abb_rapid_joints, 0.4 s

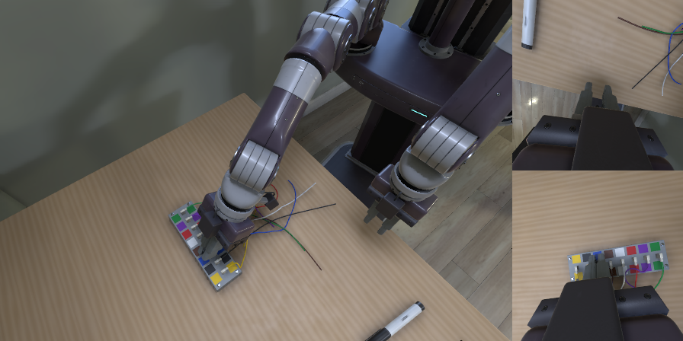R joints -13 73 -6 42 -19 43 34, 741 -76 848, 52 -10 -85, -18 -98 0, 4. L joints -7 26 7 105 0 34 1, 479 141 869, 13 -2 -99, -10 -99 0, 22. Torso joints 591. Camera 812 125 1423, -40 -37 -84, -67 74 -1
T_ROB_R: MoveAbsJ [-13.4,73.0,-6.2,41.9,-18.5,43.1,34.3], vmax, fine, tool0;
T_ROB_R: g_MoveTo 4.2;
T_ROB_L: MoveAbsJ [-6.6,26.3,6.7,105.4,0.0,34.0,0.7], vmax, fine, tool0;
T_ROB_L: g_MoveTo 22.0;
Set_torso [591.4];

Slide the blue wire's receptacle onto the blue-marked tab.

T_ROB_R: MoveAbsJ [-13.2,75.5,-6.8,39.3,-17.7,44.4,33.2], vmax, fine, tool0;
T_ROB_R: g_MoveTo 0.0;
T_ROB_L: MoveAbsJ [-6.6,26.7,6.7,105.0,0.0,34.1,0.8], vmax, fine, tool0;
